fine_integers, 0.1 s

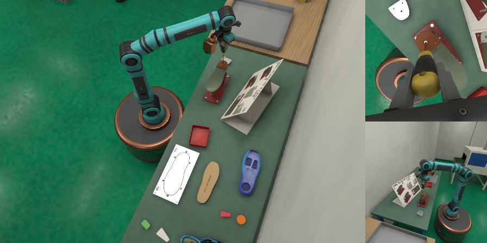R 534 252 319, -1 -1 -100, 86 -51 0, 31. Base. Camera 750 -811 1588, -21 38 -90, 95 31 -9
53449,25217,31937,27268,15450,-255,3121,0,0,0

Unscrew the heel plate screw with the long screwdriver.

53568,25189,31728,24462,19559,-252,2156,-1,3,0
